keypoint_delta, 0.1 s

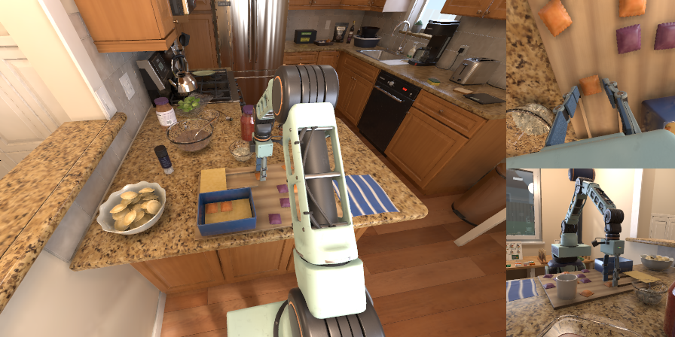R 34 596 614, -1 100 0, 24 0 -97, 56. Base. Camera 1553, 0 68 73, 100 0 0

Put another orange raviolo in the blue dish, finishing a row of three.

R500507500500501500500501500 B500500500
